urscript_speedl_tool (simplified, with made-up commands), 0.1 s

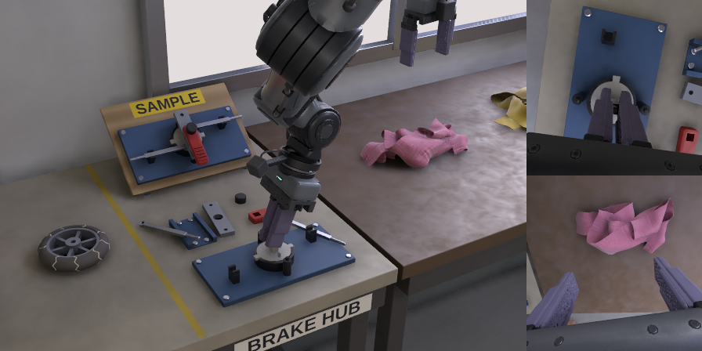R 322 522 1375, 0 100 0, 79 0 61, 94. L 16 701 997, -30 94 -16, -48 0 88, 11. Base. Camera 759, 0 50 86, 100 0 0

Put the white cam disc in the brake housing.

right: speedl(in_tool([0.000, 0.000, 0.000, 0.00, 0.00, 0.00]), a=5)
right: rq_move(0)
left: speedl(in_tool([0.000, 0.000, 0.000, 0.00, 0.00, 0.00]), a=5)
left: rq_move(193)
set_base([0.000, 0.000, 0.00])
